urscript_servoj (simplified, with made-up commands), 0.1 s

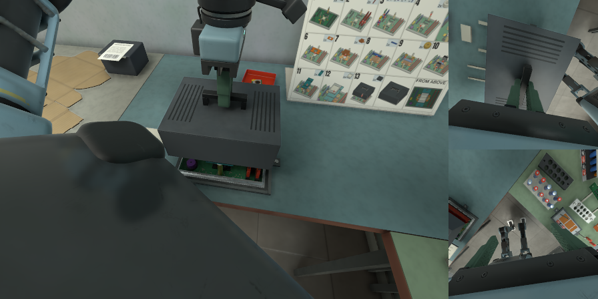R joints 152 42 -72 109 -55 115 -101, 387 -192 316, 0 0 -100, 0 -100 0, 110. L joints 151 56 -93 124 114 -98 13, 400 238 184, -1 0 -100, -83 -55 1, 13. Torso joints 309. Base. Head 43 54. Camera 198 50 400, 43 40 -81, 69 -73 0
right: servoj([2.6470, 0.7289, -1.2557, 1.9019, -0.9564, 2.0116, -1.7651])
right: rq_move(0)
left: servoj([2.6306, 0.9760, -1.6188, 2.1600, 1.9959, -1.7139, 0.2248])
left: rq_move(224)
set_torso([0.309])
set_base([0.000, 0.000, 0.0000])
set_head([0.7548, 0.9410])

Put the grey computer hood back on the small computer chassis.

left: servoj([2.6213, 0.9744, -1.6212, 2.1680, 1.9828, -1.7065, 0.2268])
left: rq_move(236)
set_base([0.000, 0.000, 0.0006])
